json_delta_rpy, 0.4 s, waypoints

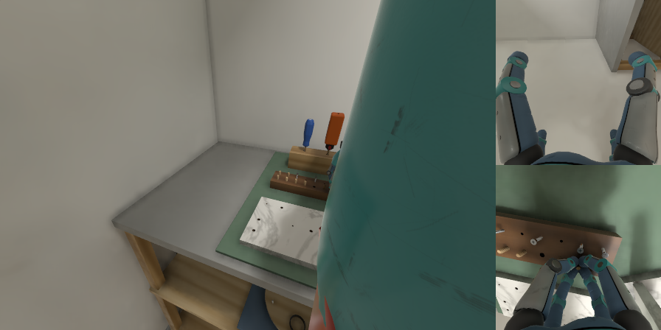R 127 -612 53, 12 2 -99, -88 47 -10, 5, tips 0 -9 124, 9 0 124, 0 10 124, -9 0 124. L 413 70 183, 49 -87 1, -60 -35 -72, 126, tips 0 86 115, 86 0 115, 0 -86 115, -86 0 115. Base. Head -59 30. Camera 122 -78 398, 44 -74 -50, -86 -51 0

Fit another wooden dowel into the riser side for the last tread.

{"right": {"position": {"x": 0.3, "y": 0.6, "z": 7.7}, "rotation": {"roll": -0.1, "pitch": 0.0, "yaw": -0.3}, "grip": 0.00, "thumb": {"thumb_x": 0.0, "thumb_y": 9.6, "thumb_z": -5.1}, "index": {"index_x": -12.1, "index_y": 0.0, "index_z": -7.1}, "middle": {"middle_x": 0.0, "middle_y": -13.1, "middle_z": -7.1}, "ring": {"ring_x": 13.1, "ring_y": 0.0, "ring_z": -8.1}}, "left": {"position": {"x": 0.5, "y": -0.1, "z": -0.2}, "rotation": {"roll": -0.3, "pitch": -0.8, "yaw": -0.3}, "thumb": {"thumb_x": 0.0, "thumb_y": -0.1, "thumb_z": 0.0}, "index": {"index_x": -0.1, "index_y": 0.0, "index_z": 0.1}, "middle": {"middle_x": 0.0, "middle_y": -0.5, "middle_z": -0.1}, "ring": {"ring_x": -0.1, "ring_y": 0.0, "ring_z": -0.6}}, "base": {"forward": 0.1, "left": 0.0, "turn_left": 0.0}}
